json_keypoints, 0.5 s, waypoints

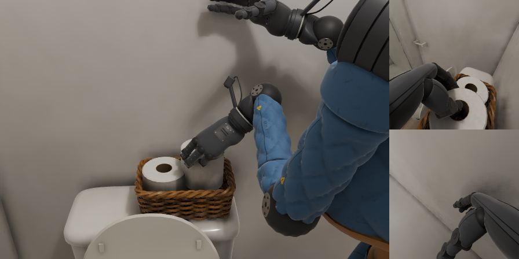R 443 30 1224, 40 91 11, 89 -42 20, 96, tips 17 -13 122, 29 106 124, 6 107 125, -18 107 121. L 470 108 875, 58 -2 -81, 4 -100 5, 21, tips 17 -26 123, 25 -66 125, 6 -63 124, -14 -43 56. Camera -73 697 1385, 59 -65 -48, -74 -67 0
{"right": {"points": [394.9, -79.2, 1210.2, 391.9, 54.1, 1211.8, 494.6, 5.6, 1235.4], "thumb": [16.8, -12.7, 121.9], "index": [29.1, 105.9, 123.5], "middle": [5.6, 107.0, 124.6], "ring": [-18.0, 106.8, 121.1]}, "left": {"points": [399.8, 110.3, 972.0, 470.6, 87.5, 875.6, 469.1, 128.7, 873.6], "thumb": [16.7, -26.4, 123.0], "index": [25.2, -65.6, 124.7], "middle": [5.6, -62.7, 124.1], "ring": [-13.6, -43.0, 56.5]}}

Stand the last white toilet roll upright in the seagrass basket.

{"right": {"points": [394.8, -79.3, 1210.3, 391.8, 53.9, 1211.8, 494.5, 5.5, 1235.5]}, "left": {"points": [397.3, 108.3, 933.5, 467.9, 92.7, 836.8, 467.0, 119.0, 835.5], "thumb": [22.0, -56.5, 112.0], "index": [23.3, -48.7, 118.7], "middle": [5.6, -50.0, 118.8], "ring": [-13.5, -43.1, 56.5]}}
